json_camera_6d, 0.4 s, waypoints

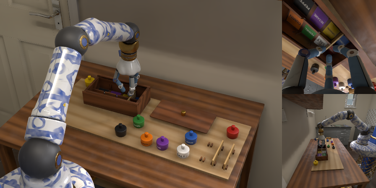R -50 -17 1634, -3 80 60, 98 14 -12, 23, tips 0 -18 147, 17 11 148, -17 10 148. Base. Camera 1050, -2 -80 -60
{"arm": {"position": [-0.050, -0.017, 1.634], "rotation": [0.181, -0.585, 0.791, 0.983, 0.136, -0.125], "gripper": 0.023, "thumb": [0.000, -0.018, 0.147], "index": [0.017, 0.011, 0.148], "middle": [-0.017, 0.010, 0.148]}, "base": [0.000, 0.000, 0.000]}

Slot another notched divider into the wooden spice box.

{"arm": {"position": [0.064, 0.034, 1.540], "rotation": [0.286, -0.573, 0.768, 0.958, 0.181, -0.222], "gripper": 0.021, "thumb": [0.000, -0.018, 0.147], "index": [0.016, 0.009, 0.148], "middle": [-0.016, 0.009, 0.147]}, "base": [0.000, 0.000, 0.000]}
